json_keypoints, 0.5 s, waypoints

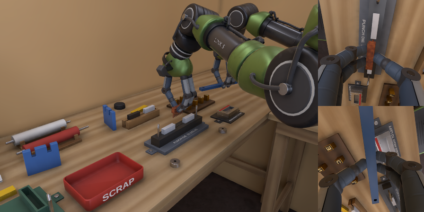R 523 -265 112, -7 2 -100, -95 30 7, 9, tips 0 -13 144, 12 13 147, -12 13 147. L 522 3 105, -7 1 -100, 100 1 -7, 6, tips 0 11 145, 12 -13 147, -12 -12 147. Base. Camera 121 535 368, 62 -69 -37, -75 -67 0
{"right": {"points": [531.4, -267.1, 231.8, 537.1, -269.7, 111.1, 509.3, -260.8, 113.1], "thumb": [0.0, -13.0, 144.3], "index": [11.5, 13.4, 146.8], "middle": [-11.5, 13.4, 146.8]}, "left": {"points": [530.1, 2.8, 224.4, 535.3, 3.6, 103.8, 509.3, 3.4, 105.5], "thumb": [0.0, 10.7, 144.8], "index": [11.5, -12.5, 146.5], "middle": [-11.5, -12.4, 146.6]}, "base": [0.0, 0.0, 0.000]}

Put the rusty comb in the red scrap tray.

{"right": {"points": [531.2, -266.5, 232.8, 532.6, -267.7, 112.4, 513.6, -261.6, 113.8], "thumb": [0.0, 15.4, 128.1], "index": [11.5, -11.5, 134.9], "middle": [-11.5, -10.1, 134.9]}, "left": {"points": [498.8, 185.3, 243.2, 524.2, 200.8, 126.5, 506.7, 191.8, 123.2], "thumb": [0.0, -9.5, 134.7], "index": [11.5, 4.3, 138.8], "middle": [-11.5, 4.5, 138.8]}, "base": [-0.1, 0.1, 0.000]}
